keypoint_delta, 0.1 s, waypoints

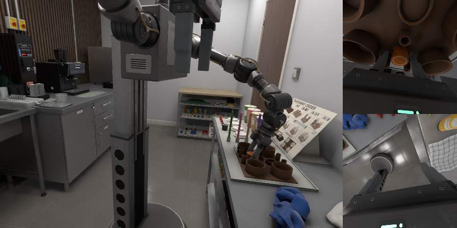R 39 3 320, 0 100 0, -40 0 -92, 110. L 407 418 820, -34 94 5, -15 0 -99, 58. Base. Camera 463, 1 27 96, 100 -5 0

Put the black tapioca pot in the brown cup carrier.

R500500500 L500450509499500502501500502 B500500501
